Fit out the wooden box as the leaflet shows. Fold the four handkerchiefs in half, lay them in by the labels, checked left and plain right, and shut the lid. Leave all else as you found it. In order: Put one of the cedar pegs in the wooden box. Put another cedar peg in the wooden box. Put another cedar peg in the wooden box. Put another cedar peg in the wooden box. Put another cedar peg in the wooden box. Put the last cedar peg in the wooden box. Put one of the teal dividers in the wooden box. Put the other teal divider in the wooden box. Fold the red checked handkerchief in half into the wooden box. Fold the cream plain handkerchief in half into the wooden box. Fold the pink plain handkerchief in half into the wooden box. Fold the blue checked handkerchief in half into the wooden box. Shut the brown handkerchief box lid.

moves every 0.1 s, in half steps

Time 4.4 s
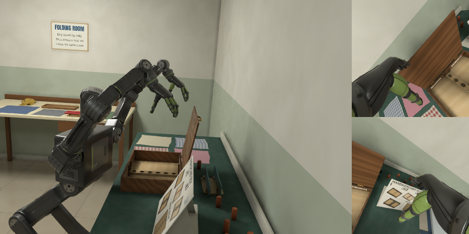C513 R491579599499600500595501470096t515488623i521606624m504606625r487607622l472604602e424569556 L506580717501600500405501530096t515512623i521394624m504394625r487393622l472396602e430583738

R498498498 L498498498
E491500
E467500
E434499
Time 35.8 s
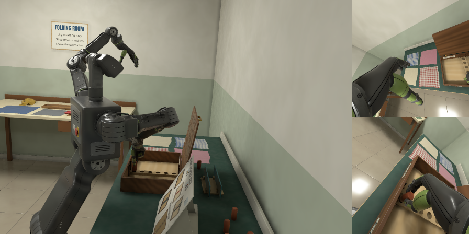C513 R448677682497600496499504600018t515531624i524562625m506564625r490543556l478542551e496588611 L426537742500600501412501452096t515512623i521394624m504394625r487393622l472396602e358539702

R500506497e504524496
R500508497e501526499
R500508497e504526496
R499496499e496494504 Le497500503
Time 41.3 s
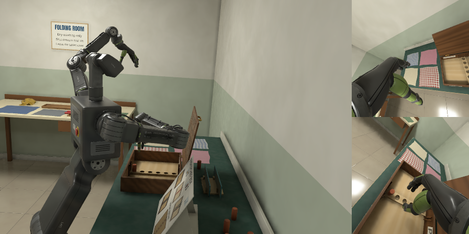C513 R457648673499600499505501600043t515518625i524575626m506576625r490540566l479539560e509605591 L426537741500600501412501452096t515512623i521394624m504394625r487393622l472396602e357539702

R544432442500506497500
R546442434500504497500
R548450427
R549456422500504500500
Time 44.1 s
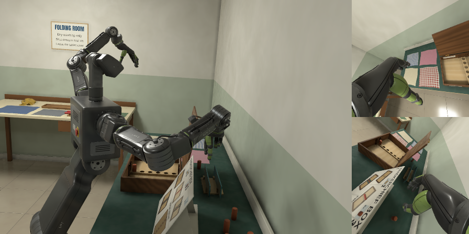C513 R542612558500600501500499600043t515518625i524575626m506576625r490540566l479539560e491588489 L426536741500600501412501452096t515512623i521394624m504394625r487393622l472396602e358539702

R533500460
R515500478
hold
hold
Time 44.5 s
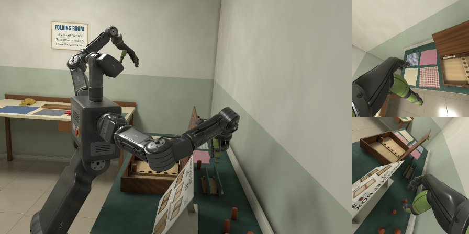C513 R547613552500600500498500600043t515518625i524575626m506576625r490540566l479539560e492589490 L426536741500600501412501452096t515512623i521394624m504394625r487393622l472396602e358539702

hold
hold
hold
R499498501
hold
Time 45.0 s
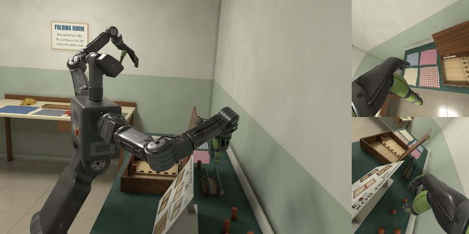C513 R547613552500600500499500600043t515518625i524575626m506576625r490540566l479539560e492589490 L426536741500600501412501452096t515512623i521394624m504394625r487393622l472396602e358539702

R499498501
hold
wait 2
B504497500
B513490500
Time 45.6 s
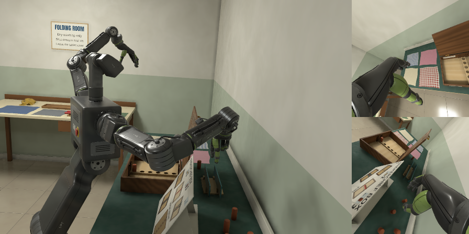C513 R547612553500600500499500600043t515518625i524575626m506576625r490540566l479539560e493589490 L426536741501600501412501452096t515512623i521394624m504394625r487393622l472396602e358539702

B525481500
B531476500
B529477500
B519485500
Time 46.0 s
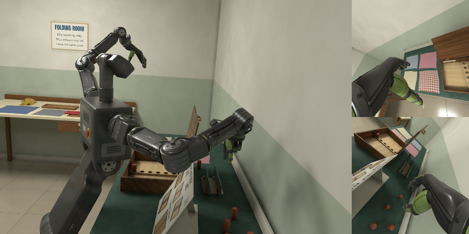C513 R563613550500600500499500600043t515518625i524575626m506576625r490540566l479539560e507589488 L442536739500600501412500452096t515512623i521394624m504394625r487393622l472396602e373539700

hold
hold
hold
hold
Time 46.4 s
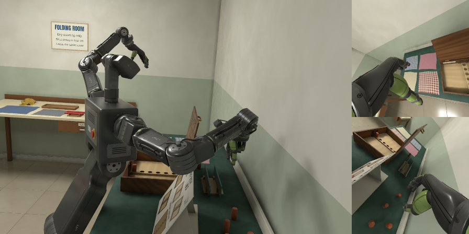C513 R562612550501600500498500600043t515518625i524575626m506576625r490540566l479539560e508588487 L441536739501600501412501452096t515512623i521394624m504394625r487393622l472396602e373540699

hold
hold
hold
hold
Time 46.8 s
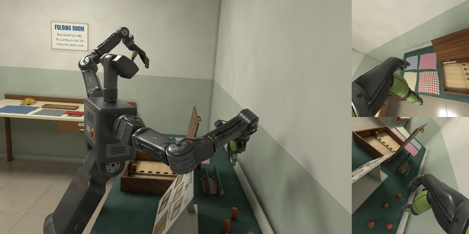C513 R565613550500600500499500600043t515518625i524575626m506576625r490540566l479539560e509589487 L444536738500600501412500452096t515512623i521394624m504394625r487393622l472396602e374539699

hold
hold
R496498502
R501504501
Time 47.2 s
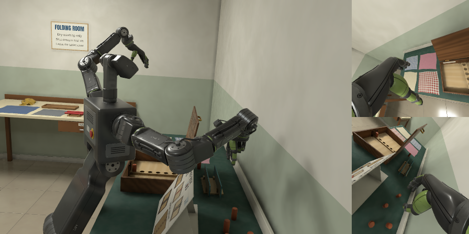C513 R564612550500600500499500600043t515518625i524575626m506576625r490540566l479539560e509589487 L442536738500600501412501452096t515512623i521394624m504394625r487393622l472396602e374539699

R504512504501498501500
R503520508501494501500
R502528513503492503500e506502503
R502536516503492503500e506498503 L499498499
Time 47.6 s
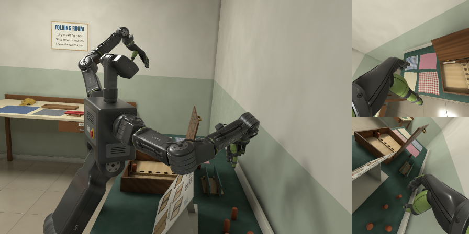C513 R565617552499600501495499600043t515518625i524575626m506576625r490540566l479539560e510589488 L443536738500600501412501452096t515512623i521394624m504394625r487393622l472396602e374539699

R502542518504492501500e506498503
R502550518504490501500e506498506 L497500500e501500499
R502556516506490503500e507498507 Le501502499
R502562513504492501500e509502505
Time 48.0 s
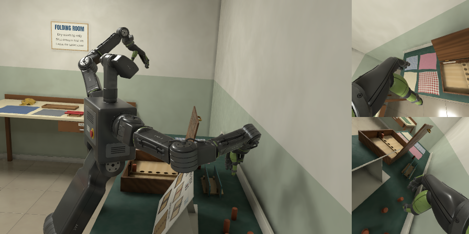C513 R565628556497600504488496599043t515518625i524575626m506576625r490540566l479539560e512589489 L443537739500600501412501452096t515512623i521394624m504394625r487393622l472396602e374539699

R502566510503492500500e509500505
R499570507501492501500e510498507
R500570503501494501500e509496505
R498570496501496499500e507496507 Le501500499
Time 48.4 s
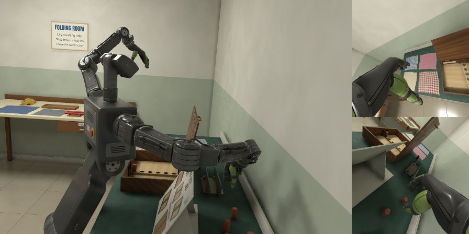C513 R566643558495600505483494598043t515518625i524575626m506576625r490540566l479539560e514589491 L443537739500600501412501452096t515512623i521394624m504394625r487393622l472396602e374539700

R498566490500498497500e506496503
R497562486497498497500e506496506 Le501498499
R495558482497498497500e506494506 Le501502499
R498552479496500496500e503496503
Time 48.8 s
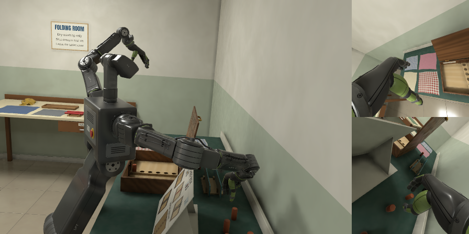C513 R565658555497600504481496598043t515518625i524575626m506576625r490540566l479539560e515588492 L443537738500600501412501452096t515512623i521394624m504394625r487393622l472396602e374539699

R498544479496500496500e503496503 Le500500500
R497538480496500496500e502496504
R497528483497500497500e502498504
R497518486497500497500e500498503
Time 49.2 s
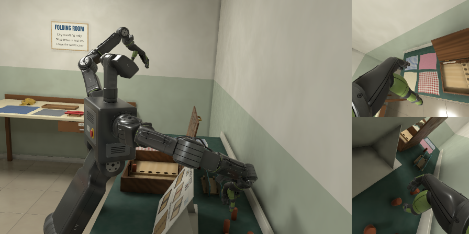C513 R565666551499600501481499598043t515518625i524575626m506576625r490540566l479539560e515587493 L443536738500600501412501452096t515512623i521394624m504394625r487393622l472396602e374539699

R498510490e500498503
hold
hold
R497498500
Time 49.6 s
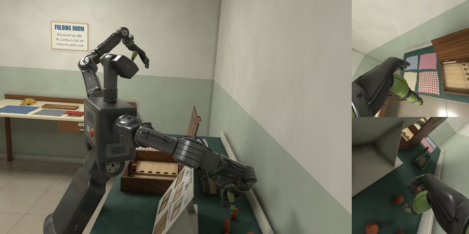C513 R565668549500600500481500598043t515518625i524575626m506576625r490540566l479539560e515587493 L443537738500600501412501452096t515512623i521394624m504394625r487393622l472396602e374539699

hold
Rt500501500i500499500
R499508499m500499500
R499522499
R499534499e507520507 Le501500501
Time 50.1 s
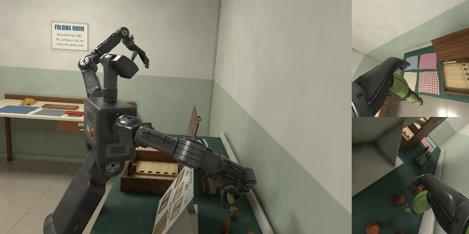C513 R565670549500600500481500598041t515519625i524575626m506575625r490540566l479539560e516587494 L443537738500600501412501452096t515512623i521394624m504394625r487393622l472396602e374539699

R497542500e506526508
R496548499
R499546499
R499538499
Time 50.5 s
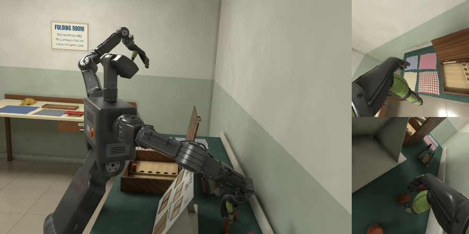C513 R565680549500600500481500598041t515519625i524575626m506575625r490540566l479539560e518592496 L443537738500600501412501452096t515512623i521394624m504394625r487393622l472396602e374539699

R499526499
R497512500e503514503
hold
hold
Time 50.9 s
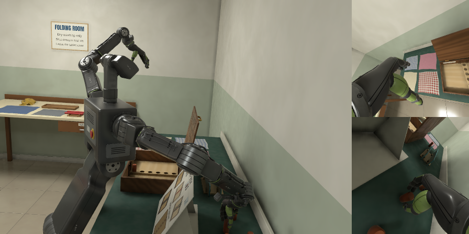C513 R565684549500600500481500598041t515519625i524575626m506575625r490540566l479539560e519594497 L443537738500600501412501452096t515512623i521394624m504394625r487393622l472396602e375539699

R499494499500500500500
hold
Rt500505500i500495500m500496500
Rm500495500
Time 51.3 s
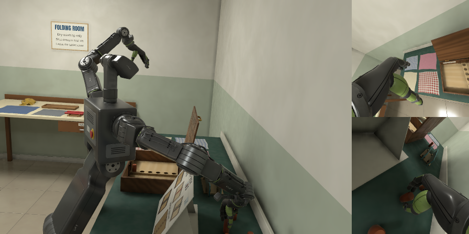C513 R565684549500600500481500598039t515520625i524574626m506574625r490540566l479539560e519594497 L443537738500600501412501452096t515512623i521394624m504394625r487393622l472396602e375539699

Rt500505500i500494500m500495500
Rt500505500i500494500m500495500
Rt500505500i500494500m500495500
Rt500505500i500494500m500495500
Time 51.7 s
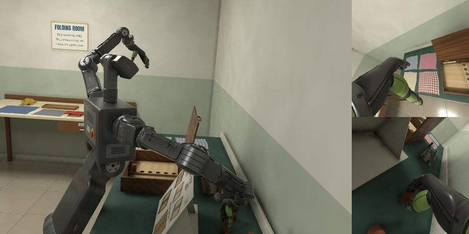C513 R565684549500600500481500598025t515526625i524566626m506567625r490540566l479539560e519594497 L443537738500600501412501452096t515512623i521394624m504394625r487393622l472396602e375539699

Rt500505500i500494500m500495500
Rt500501500i500494500m500495500
Rt500505499i499497499m500499499
Rt501515495i499494497m500495497r500500498l500501498
